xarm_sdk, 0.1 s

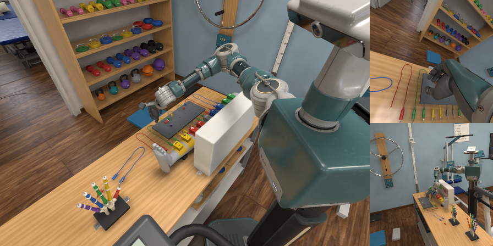R 454 -475 924, 5 2 -100, 46 -89 1, 18, tips 15 30 124, 22 63 125, 4 63 126, -13 64 121, -28 66 110. Base. Camera 340 265 1577, -4 -73 -68, -100 6 -1
arm.set_servo_cartesian([454.5, -475.5, 923.9, 179.7, -3.2, 27.6])
arm.set_gripper_position(163)
arm.move_thumb(14.7, 29.9, 124.2)
arm.move_index(21.5, 63.4, 125.0)
arm.move_middle(4.0, 63.1, 125.6)
arm.move_ring(-12.8, 64.3, 121.3)
arm.move_little(-28.0, 65.9, 109.6)
base.move(0.0, 0.0, 0.0)

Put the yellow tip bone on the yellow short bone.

arm.set_servo_cartesian([434.8, -521.9, 906.0, 179.9, -2.7, 23.6])
arm.set_gripper_position(162)
arm.move_thumb(14.6, 30.5, 124.2)
arm.move_index(21.5, 63.5, 125.0)
arm.move_middle(4.0, 63.2, 125.6)
arm.move_ring(-12.8, 64.4, 121.3)
arm.move_little(-27.8, 65.1, 109.5)
base.move(-0.2, -0.1, 0.0)
